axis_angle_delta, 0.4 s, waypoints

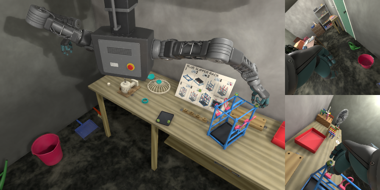R 43 -822 299, -1 0 -100, -53 -85 1, 29, tips 15 25 124, 24 68 125, 6 69 125, -10 40 65. L 113 522 453, -1 1 -100, 95 -30 -1, 26, tips 15 -26 124, 24 -68 126, 6 -67 125, -10 -40 66. Base. Camera -968 -420 1078, 74 25 -63, 29 -96 -3

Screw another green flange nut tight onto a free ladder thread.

right position: 0.0 0.1 -0.1; rotation: 0.01 -0.01 1.00 42.1; gripper: 2.9; thumb: 0.0 0.0 0.0; index: 0.0 0.0 0.0; middle: 0.0 -0.1 0.0; ring: 0.0 0.0 -0.1
left position: 0.0 0.0 0.0; gripper: 2.7; thumb: 0.0 0.1 0.0; index: 0.0 -0.1 0.0; middle: 0.0 -0.1 0.0; ring: 0.0 0.0 0.0
base: 0.0 0.0 0.0
